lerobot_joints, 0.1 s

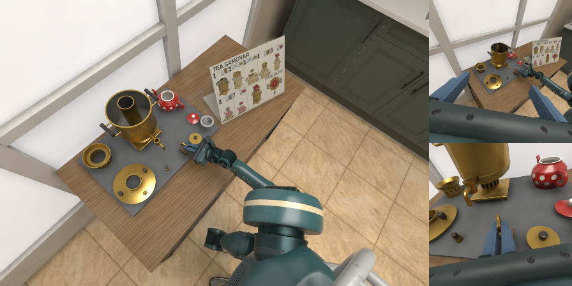R joints -30 8 35 113 -136 27 -24, 354 -487 71, 87 -27 -41, -30 -95 0, 5. L joints 89 41 -38 117 -76 75 5, 378 44 572, 29 -83 -48, -96 -26 -12, 110. Torso joints 406. Base. Camera 240 -121 971, -1 -41 -91, -98 -16 8
{"right_j1.pos": -30.0, "right_j2.pos": 7.8, "right_j3.pos": 35.0, "right_j4.pos": 113.3, "right_j5.pos": -136.2, "right_j6.pos": 27.4, "right_j7.pos": -23.5, "right_grip.pos": 5, "left_j1.pos": 89.0, "left_j2.pos": 40.8, "left_j3.pos": -37.8, "left_j4.pos": 116.9, "left_j5.pos": -76.4, "left_j6.pos": 74.9, "left_j7.pos": 4.5, "left_grip.pos": 100, "t1.pos": 405.6, "forward.pos": 0.0, "left.pos": 0.0, "turn_left.pos": 0.0}

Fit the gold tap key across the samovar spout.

{"right_j1.pos": -30.6, "right_j2.pos": 9.2, "right_j3.pos": 36.8, "right_j4.pos": 117.0, "right_j5.pos": -135.5, "right_j6.pos": 31.5, "right_j7.pos": -21.9, "right_grip.pos": 0, "left_j1.pos": 89.1, "left_j2.pos": 40.8, "left_j3.pos": -37.8, "left_j4.pos": 116.9, "left_j5.pos": -76.5, "left_j6.pos": 74.9, "left_j7.pos": 4.5, "left_grip.pos": 100, "t1.pos": 405.7, "forward.pos": 0.0, "left.pos": 0.0, "turn_left.pos": 0.0}
